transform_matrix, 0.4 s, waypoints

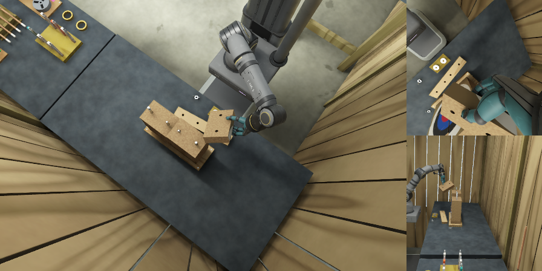R 412 169 323, 15 -85 -50, 30 52 -80, 28, tips 13 18 104, 18 58 105, 4 59 105. Base. Camera 665 227 1296, -16 -11 -98, -60 80 0
matrix: -0.942 0.298 0.154 0.412 0.025 0.520 -0.854 0.169 -0.334 -0.801 -0.497 0.323; gripper: 0.028; thumb: 0.013 0.018 0.104; index: 0.018 0.058 0.105; middle: 0.004 0.059 0.105
base: 0.000 0.000 0.000

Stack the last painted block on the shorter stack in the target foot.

matrix: -0.807 0.213 0.550 0.458 -0.474 0.322 -0.820 0.053 -0.352 -0.922 -0.159 0.362; gripper: 0.013; thumb: 0.015 0.040 0.098; index: 0.018 0.044 0.101; middle: 0.004 0.051 0.103
